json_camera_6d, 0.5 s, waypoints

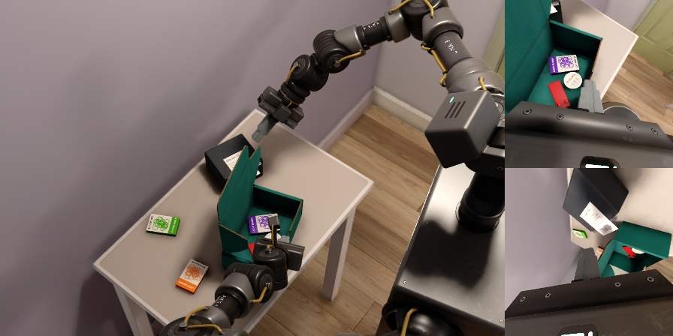R 13 -82 1737, -60 72 35, 80 50 34, 0. L 78 177 1655, 19 -20 96, 97 21 -15, 0. Base. Camera 1558, -1 -57 -82
{"right": {"position": [0.013, -0.082, 1.737], "rotation": [-0.069, -0.479, 0.875, 0.795, 0.503, 0.338], "gripper": 0.000}, "left": {"position": [0.078, 0.177, 1.655], "rotation": [0.168, -0.959, -0.230, 0.967, 0.205, -0.150], "gripper": 0.000}, "base": [0.000, 0.000, 0.000]}

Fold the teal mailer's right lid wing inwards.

{"right": {"position": [-0.008, -0.034, 1.752], "rotation": [-0.080, -0.464, 0.882, 0.793, 0.506, 0.339], "gripper": 0.000}, "left": {"position": [0.079, 0.184, 1.670], "rotation": [0.165, -0.960, -0.226, 0.967, 0.202, -0.153], "gripper": 0.000}, "base": [0.000, 0.000, 0.000]}
